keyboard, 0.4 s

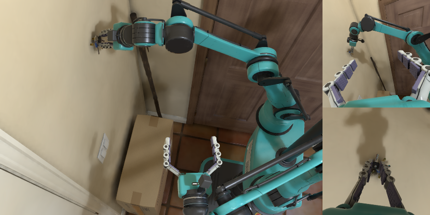R -219 947 672, -61 68 41, -3 50 -87, 21. L 66 875 284, -3 7 100, 100 5 3, 116. Camera 2655, -2 92 40, 100 2 0

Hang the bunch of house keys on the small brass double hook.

R> a10 f1 w2 x21
